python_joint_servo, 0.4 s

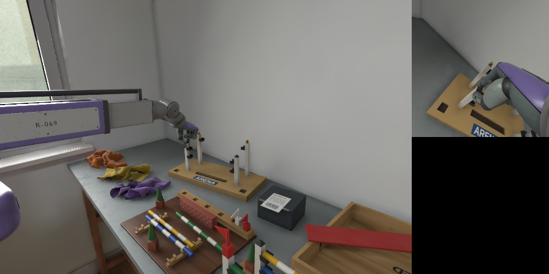R joints 3 84 144 10 -43 -6, 797 -2 157, 8 10 -99, 100 -1 8, 0, tips 16 37 122, 16 62 122, 7 32 70, -8 28 65, -17 31 57. Torso joints 706. Base. Camera 26 -688 512, 76 57 -30, 59 -81 -4
arm.servo_j([0.060, 1.473, 0.144, 0.172, -0.756, -0.104])
arm.gripper.move(0.000)
arm.move_thumb(0.016, 0.037, 0.122)
arm.move_index(0.016, 0.062, 0.122)
arm.move_middle(0.007, 0.032, 0.070)
arm.move_ring(-0.008, 0.028, 0.065)
arm.move_little(-0.017, 0.031, 0.057)
torso.move(0.706)
base.move(0.000, 0.000, 0.000)

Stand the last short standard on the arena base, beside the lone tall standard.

arm.servo_j([0.062, 1.452, 0.146, 0.184, -0.738, -0.123])
arm.move_thumb(0.018, 0.061, 0.110)
arm.move_index(0.019, 0.042, 0.116)
arm.move_middle(0.007, 0.032, 0.071)
arm.move_ring(-0.008, 0.029, 0.064)
arm.move_little(-0.016, 0.031, 0.058)
